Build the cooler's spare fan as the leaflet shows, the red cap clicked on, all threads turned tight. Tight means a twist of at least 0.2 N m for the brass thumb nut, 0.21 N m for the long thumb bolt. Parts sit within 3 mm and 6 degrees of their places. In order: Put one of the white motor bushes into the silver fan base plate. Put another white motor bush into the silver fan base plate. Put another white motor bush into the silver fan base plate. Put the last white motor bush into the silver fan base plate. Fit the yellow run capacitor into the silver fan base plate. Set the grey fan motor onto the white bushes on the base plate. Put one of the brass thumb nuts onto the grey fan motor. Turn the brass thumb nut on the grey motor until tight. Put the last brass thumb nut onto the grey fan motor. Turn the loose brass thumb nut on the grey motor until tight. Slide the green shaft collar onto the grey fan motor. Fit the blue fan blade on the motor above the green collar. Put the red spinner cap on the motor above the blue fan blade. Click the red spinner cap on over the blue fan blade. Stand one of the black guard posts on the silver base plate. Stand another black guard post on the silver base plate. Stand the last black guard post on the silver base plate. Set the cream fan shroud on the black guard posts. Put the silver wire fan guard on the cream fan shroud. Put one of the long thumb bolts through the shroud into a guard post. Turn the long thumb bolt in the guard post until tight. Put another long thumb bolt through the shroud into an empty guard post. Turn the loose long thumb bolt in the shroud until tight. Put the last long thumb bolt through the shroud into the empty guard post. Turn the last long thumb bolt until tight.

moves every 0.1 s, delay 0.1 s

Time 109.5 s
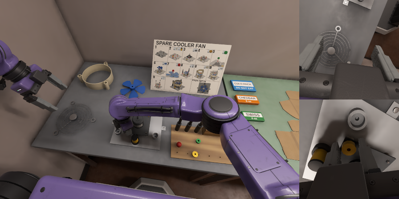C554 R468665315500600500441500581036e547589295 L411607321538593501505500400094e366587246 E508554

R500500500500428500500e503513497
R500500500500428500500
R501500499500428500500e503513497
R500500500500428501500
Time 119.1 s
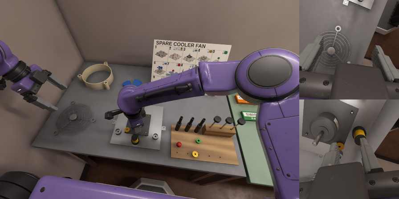C554 R483645310500600501542501409041e551549292 L411607321538593501505500400094e366587246 E508554

R563513477499501500500e516459477
R564515478e512463477
R564515478e515472480
R564515478499501499500e521481485
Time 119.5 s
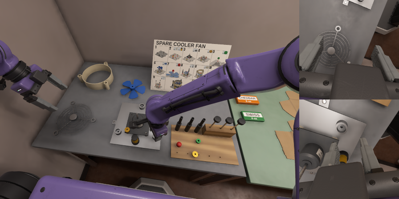C554 R506650302499600500541501409041e559534284 L411607321538593501505500400094e366587247 E508554

R564515478e525488488
R563515478500501499500e525490489
R563516478e523492489
R559516478e518494491
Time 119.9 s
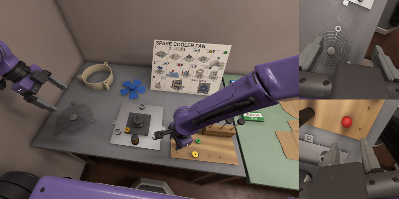C554 R529655295500600500540500408041e567528279 L411607321538593501505500400094e366587246 E508554

R555517480
R544517484
R531518489
R516514495
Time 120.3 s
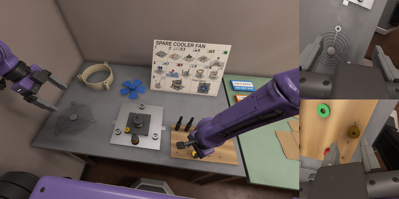C554 R547661288500600500540500408041e571526277 L411607321538593502505500400094e365587247 E508554

R507508497
R502503499500501500500
hold
R500500500
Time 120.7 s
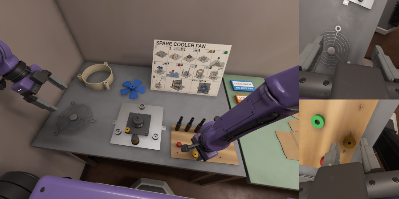C554 R550664287500600500540500408041e567527279 L411607321538593501505500400094e366587246 E508554

hold
hold
hold
hold
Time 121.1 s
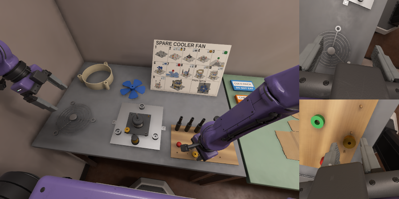C554 R550664287500600500539500408041e567527279 L411607321538593501505500400094e366587246 E508554

R500507500e497506506
R500513499499499500500e489510510
R500517499e490514513
R500514500e496513510
